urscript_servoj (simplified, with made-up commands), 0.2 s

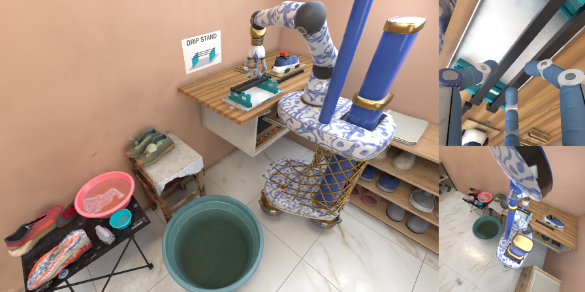R joints -100 48 -104 124 49 78 -31, 353 148 971, -1 2 -100, 99 12 -1, 39, tips 0 -28 147, 23 14 146, -24 14 147. Torso joints 481. Base. Camera -352 1008 1409, 59 -49 -64, -67 -74 -5
servoj([-1.7455, 0.8440, -1.8067, 2.1590, 0.8525, 1.3639, -0.5444])
rq_move(185)
set_thumb([0.000, -0.028, 0.147])
set_index([0.023, 0.014, 0.146])
set_middle([-0.024, 0.014, 0.147])
set_torso([0.481])
set_base([0.000, 0.000, 0.0000])

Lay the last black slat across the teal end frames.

servoj([-1.7340, 0.8059, -1.9124, 2.1273, 0.7650, 1.4280, -0.5693])
rq_move(178)
set_thumb([0.000, -0.029, 0.147])
set_index([0.025, 0.015, 0.147])
set_middle([-0.026, 0.014, 0.147])
